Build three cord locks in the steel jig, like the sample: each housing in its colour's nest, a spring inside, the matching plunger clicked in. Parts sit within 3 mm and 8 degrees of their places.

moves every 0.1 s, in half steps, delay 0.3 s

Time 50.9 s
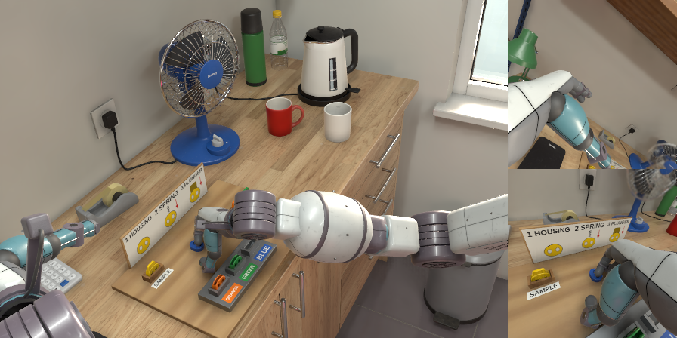C537 R452715456460591492473497596027t524525634i525591635m509554593e585715457 L423607363504537593600499496119t521513652i530370654m506370654e498682268

R500496500
R500492500
R500486500
R500482500
R498482504500490500500
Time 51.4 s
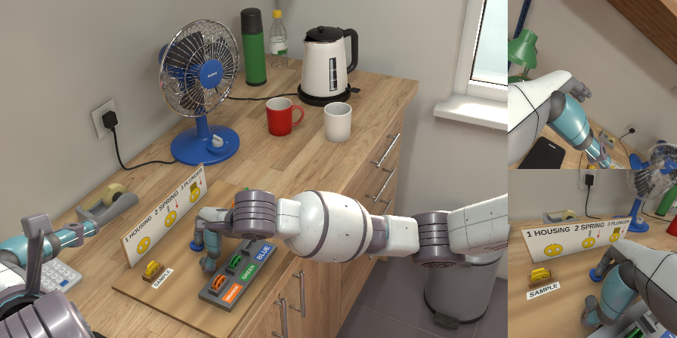C537 R453715456460591492473497596027t524525634i525591635m509554593e585715457 L423607363504537593600499496119t521513652i530370654m506370654e498682268

R499486508502478499500
R499492516502468499500
R501494517502464499500
R500494520500462497500e527480548
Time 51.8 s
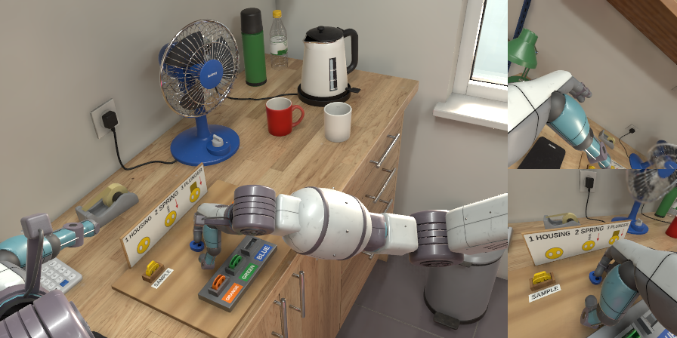C537 R452712456460591491471497596027t524525634i525591635m509554593e584714458 L423607363504537593600499496119t521513652i530370654m506370654e498682268

R499494518500462497500
R499494518502462499500
R499498518502462499500
R500496520502462499500
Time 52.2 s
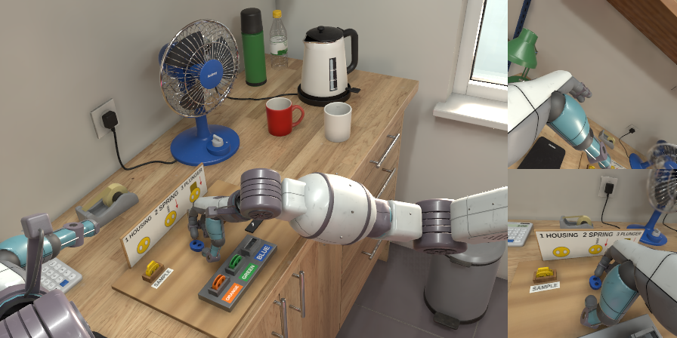C537 R453710458465592484450496586027t524525634i525591635m509554593e588711465 L423607363504537593600499496119t521513652i530370654m506370654e498682269

R499496518500462497500
R499498518500462497500
R498500517502464499500
R500508513500474500500
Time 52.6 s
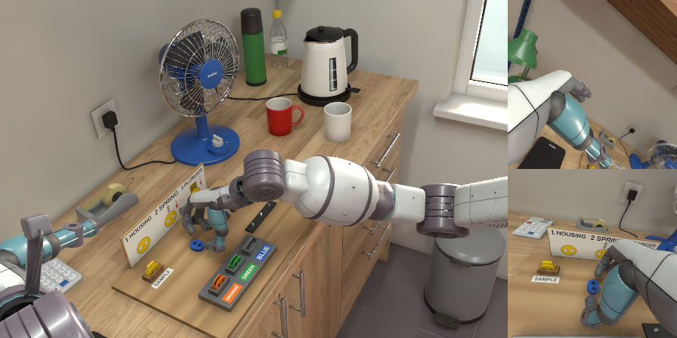C537 R453710462472593477429496571027t524525634i525591635m509554593e592707473 L423607363504537593600499496119t521513652i530370654m506370654e498682268

R500516507500486500500
R501516502
R500508500500498500500
hold
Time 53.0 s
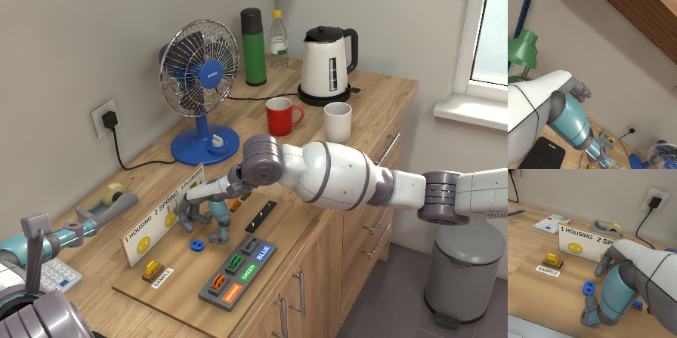C537 R453710465479594473415496552027t524525634i525591635m509554593e594702478 L423607363504537593600499496119t521513652i530370654m506370654e498682269

hold
hold
R494504499
R489508499
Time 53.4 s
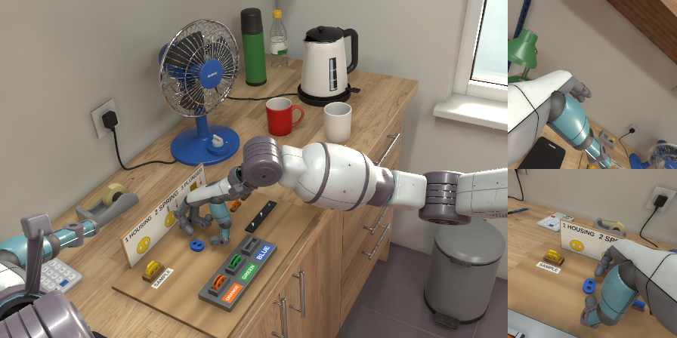C537 R453712465480594472413496550027t524525634i525591635m509554593e594703478 L423607363504537593600499496119t521513652i530370654m506370654e498682269

R483512498499498498500
R483512498
R489512499
R496512498e501498502
R501512502
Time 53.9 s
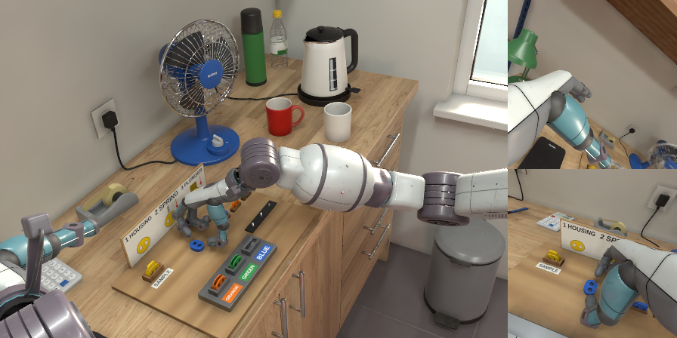C537 R451713465480594472413497550027t524525634i525591635m509554593e593703477 L423607363504537593600499496119t521513652i530370654m506370654e498682269

R501510502
R500512500
R499510498
hold
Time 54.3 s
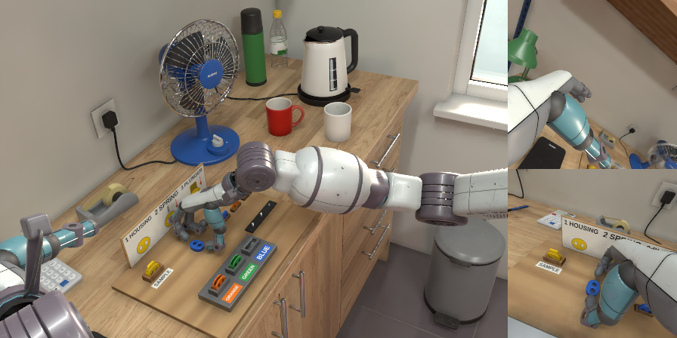C537 R450715464481594472413497549027t524525634i525591635m509554593e592702477 L423607363504537593600499496119t521513652i530370654m506370654e498682268

R500502500
Rt500502500i500498500
Rt500505500i500495500
Rt500505500i501495500
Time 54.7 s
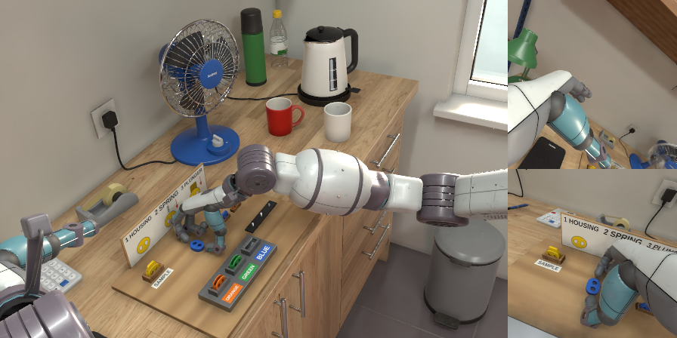C537 R450717464481594471413497549027t524525633i525591635m509554593e593703477 L423607363504537593600499496119t521513652i530370654m506370654e498682268

Rt500504500i501495500
Rt500503500i501495500
Ri500495500
Rt500502500i500495500
Rt500499500i500499500
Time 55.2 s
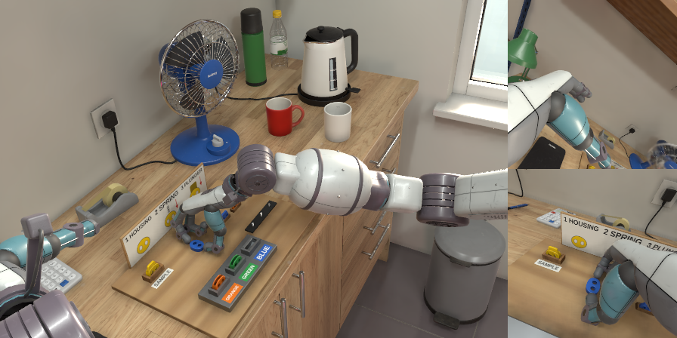C537 R450717465481594471413497549020t524529633i525586635m509554593e593703477 L423607363504537593600499496119t521513652i530370654m506370654e498682268

Rt500499499i500500499m500500498
Rt500502499i500498499m500500496
hold
Rm500500497
Rm500500498
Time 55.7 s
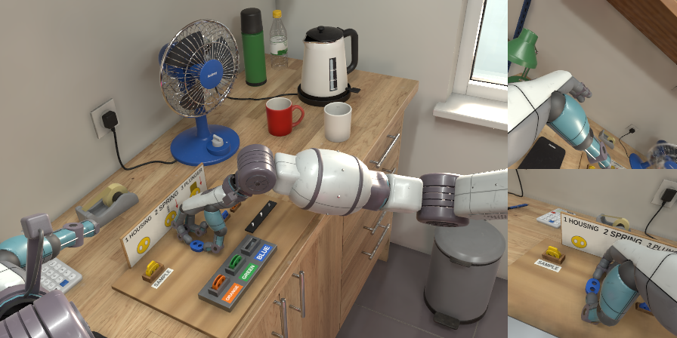C537 R450717465481594471413497549018t524530633i526583635m509554592e593703477 L423607363504537593600499496119t521513652i530370654m506370654e498682268

Rm500500498
R500494500501498502500
R502482499504496502500
R506474498510492503500
R511472494520484507500
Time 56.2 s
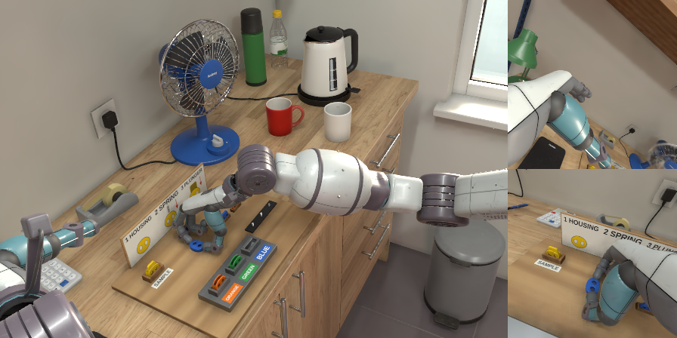C537 R450717465481594472413497549016t524532633i526582635m509554587e593703477 L423607363504537593600499496119t521513652i530370654m506370654e498682268

R517472492532474508500
R524470492541468511500
R530470490545462513500
R536472488548460513500
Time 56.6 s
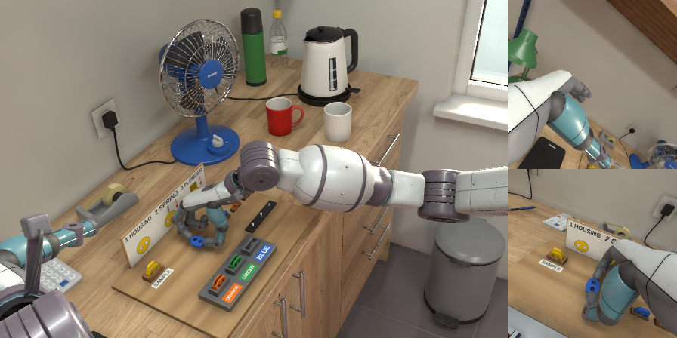C537 R451713464480596479410490541016t524532633i526582635m509554587e594701479 L423607363504537593600499496119t521513652i530370654m506370654e498682268

R537472486551458514500
R539472488552458515500
R540476487551456514500
R541476488551456514500
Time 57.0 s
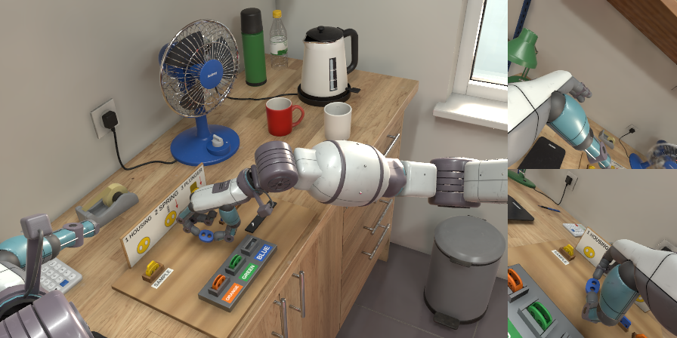C537 R457707463473596505404473511016t524532633i526582635m509554587e601698485 L423607363504537593600499496119t521513652i530370654m506370654e498682269

R541478488551458514500
R544480489551458514500
R544484489551456514500
R546484490552456515500e561442544
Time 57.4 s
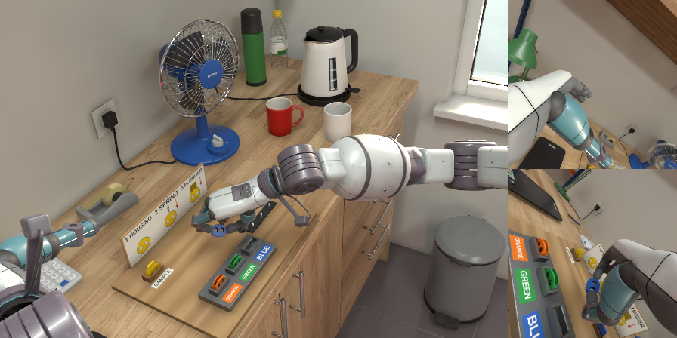C537 R464701461459586530410467471016t524532633i526582635m509554587e611692494 L423607363504537593600499496119t521513652i530370654m506370654e498682268

R545488493551458514500
R545492493548460513500
R541502494544464512500
R534512494539468511500
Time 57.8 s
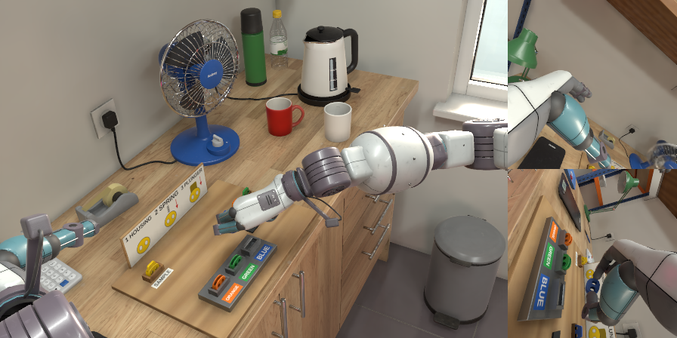C537 R473697459440567544427476436016t524532633i526582635m509554587e623683502 L423607363504537593600499496119t521513652i530370654m506370654e498682268

R522520499529474508500
R510524500519482505500
R503522500511490501500
R500512500
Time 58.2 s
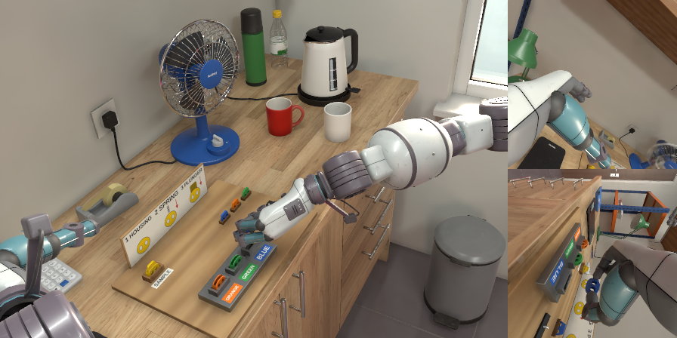C537 R480697458425548545446494416016t524532633i526582635m509554587e633673507 L423607363504537593600499496119t521513652i530370654m506370654e498682268

hold
hold
hold
R500502500
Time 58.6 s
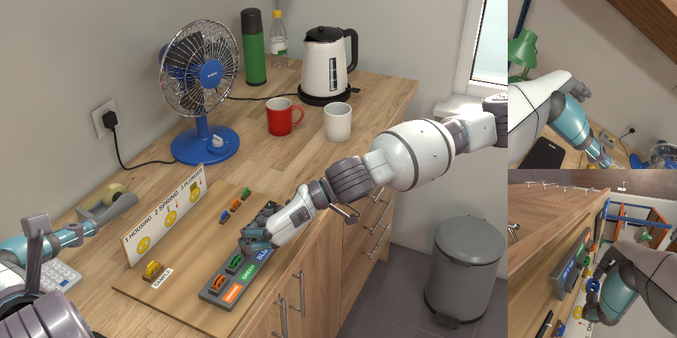C537 R480700458421544543452499412016t524532633i526582635m509554587e636671508 L423607363504537593600499496119t521513652i530370654m506370654e498682268

R500508500
R500512500
R500514500
R499512498
R500512497
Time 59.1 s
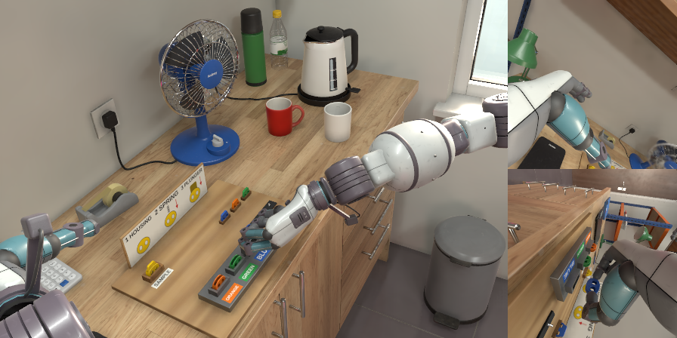C537 R480701458421544543452499412016t524532633i526582635m509554587e636671508 L423607363504537593600499496119t521513652i530370654m506370654e498682268

R499512498
R499512498
R499512498
R500510497
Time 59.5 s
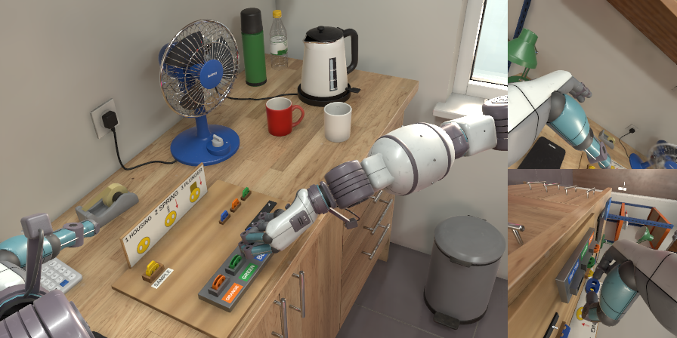C537 R480703458421544543452499412016t524532633i526582635m509554587e636672508 L423607363504537593600499496119t521513652i530370654m506370654e498682268

R502510499
R502510499
R500510500
R500508500
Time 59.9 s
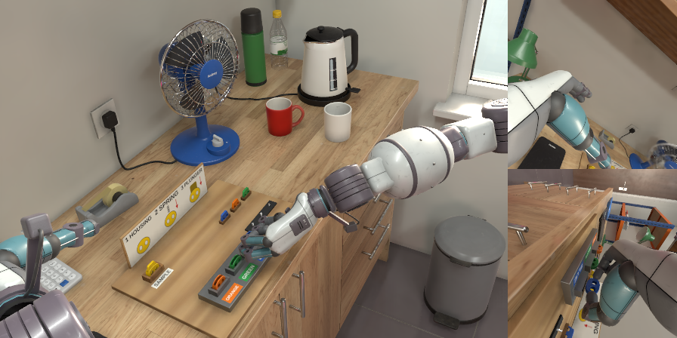C537 R480706458421544543452499412016t524532633i526582635m509554587e636674507 L423607363504537593600499496119t521513652i530370654m506370654e498682268

R500506500
hold
hold
R501498502500502500500
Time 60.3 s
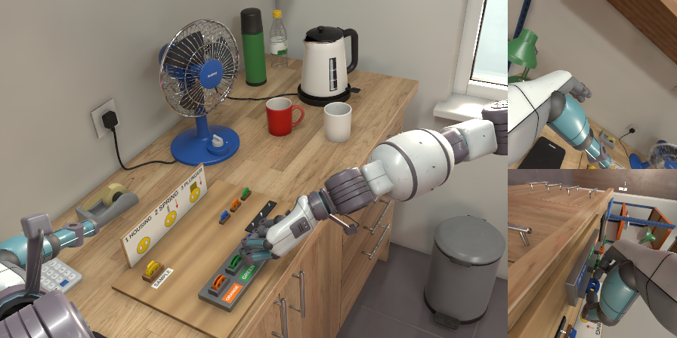C537 R480707457421544543452499412016t524532633i526582635m509554587e636675507 L423607363504537593600499496119t521513652i530370654m506370654e498682268

hold
R500500500
hold
Rt499500500i500499500
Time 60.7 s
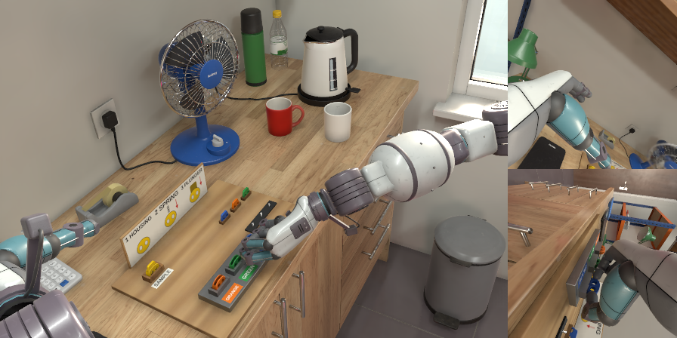C537 R480708458422544544451499413016t524532633i526582635m509554587e636675507 L423607363504537593600499496119t521513652i530370654m506370654e498682268

Rt500499500i500501500
R501500502
Rt500499500i500501500
Rt500498500i500501500
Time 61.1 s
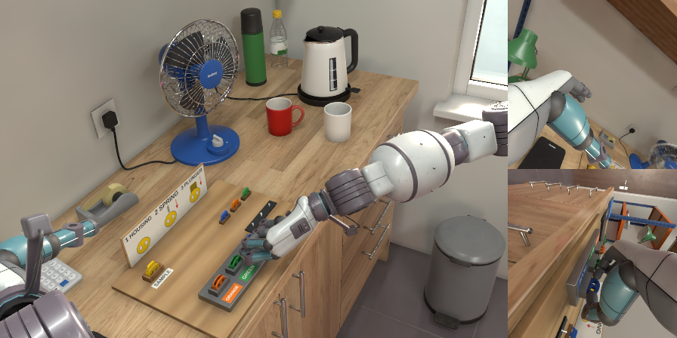C537 R480708458422544544451499413016t524532633i526583635m509554587e636676506 L423607363504537593600499496119t521513652i530370654m506370654e498682268

Rt500498500i499502500
Ri500502500
Ri500502500m500500503
Rt500501500
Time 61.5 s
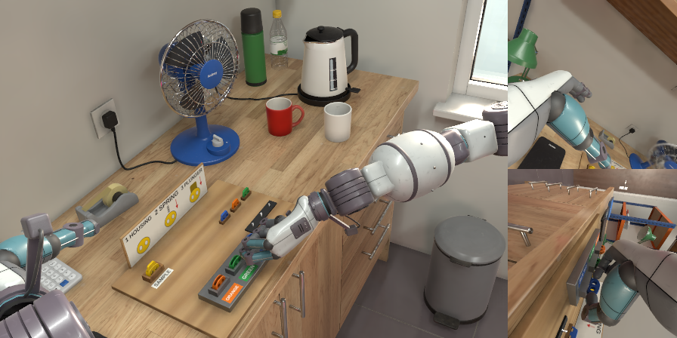C537 R481708458422544544451499413019t524530633i525584635m509554587e636675506 L423607363504537593600499496119t521513652i530370654m506370654e498682268

R502498499
R503496498
R506494495t500499500i499502500m500500501
R512490493t500495500i499505500m500500502
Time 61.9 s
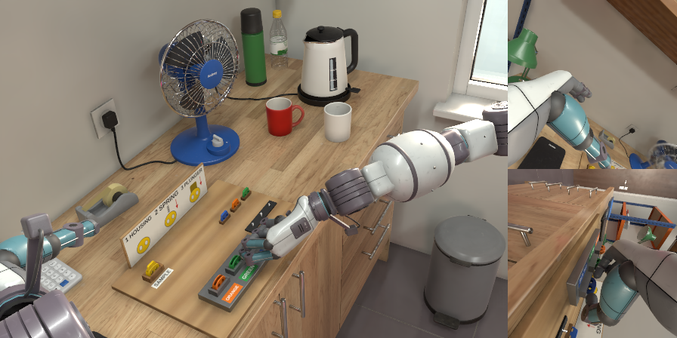C537 R481708458422544544451499413021t524529633i525586635m509554589e636675506 L423607363504537593600499496119t521513652i530370654m506370654e498682268

R515484493m500500502
R512476496497502500500t500497500m500500502
R506470495494504499500
R504470495492506499500
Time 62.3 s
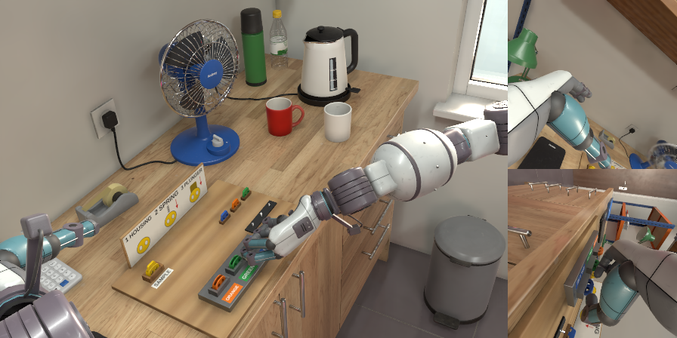C537 R482706457422544544451499413025t524527633i525590636m509554591e637675507 L423607363504537593600499496119t521513652i530370654m506370654e498682268

R504474495492506499500
R503484498
R502492499
hold
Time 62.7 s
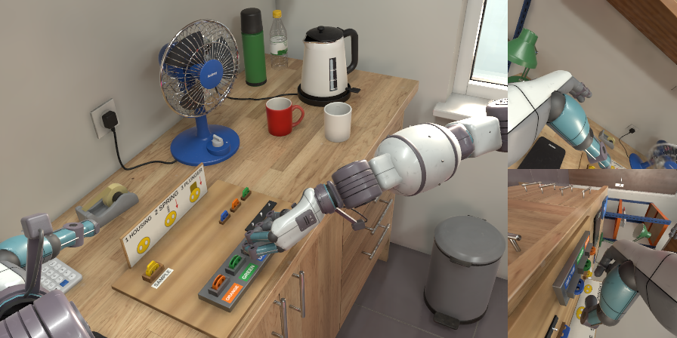C537 R484701456423546544448496414027t524525633i524591636m509554592e638674507 L423607363504537593600499496119t521513652i530370654m506370654e498682268

hold
Rt501499501i500501502
Rt501494510i498509511
Rt501480519i497523518
Rt500470518i498530515
Rt500469508i500524506
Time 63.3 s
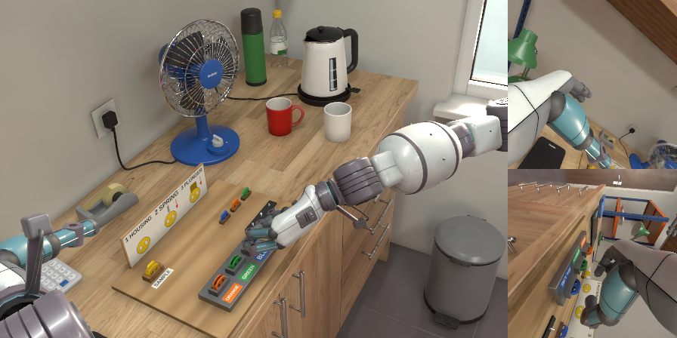C537 R484699455424547544448495415028t524525634i524592637m509554592e638673507 L423607363504537593600499496119t521513652i530370654m506370654e498682268

Rt497481501
Ri500505498
Rt497497499
hold
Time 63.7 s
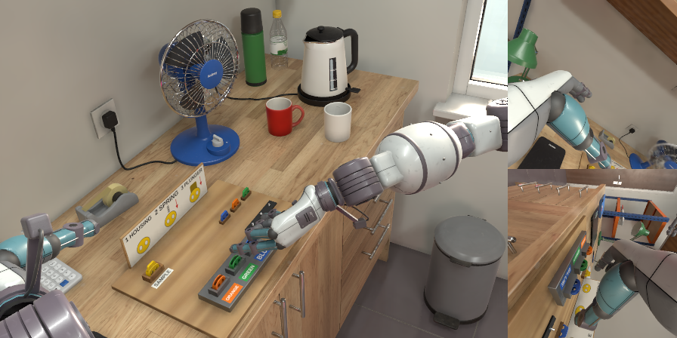C537 R484699456424547544448495415073t525496654i521624654m509554592e638673507 L423607363504537593600499496119t521513652i530370654m506370654e498682268

hold
R500492500499502498500t500505501i500499500
R500486500496504498500t500509501i500495500
R498484504490508497500t500512501i500493500
